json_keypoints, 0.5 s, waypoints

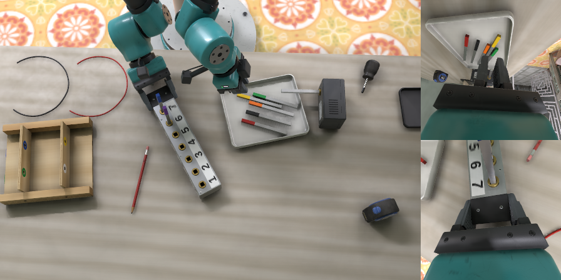R 672 -74 25, 73 34 -59, 42 -91 0, 60. L 675 127 88, 8 35 -93, -99 15 -2, 14. Camera 1185 68 1140, -33 -2 -94, 5 100 -3
{"right": {"points": [584.3, -115.2, 95.9, 654.7, -38.1, 24.5, 688.6, -110.6, 24.5]}, "left": {"points": [665.5, 85.4, 199.8, 658.0, 129.8, 87.2, 691.8, 124.5, 88.1]}}

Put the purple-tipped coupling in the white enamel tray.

{"right": {"points": [584.4, -114.4, 95.2, 657.3, -42.4, 23.5, 686.6, -105.9, 23.7]}, "left": {"points": [685.8, 101.1, 229.6, 675.6, 57.9, 116.0, 718.3, 64.5, 117.9]}}
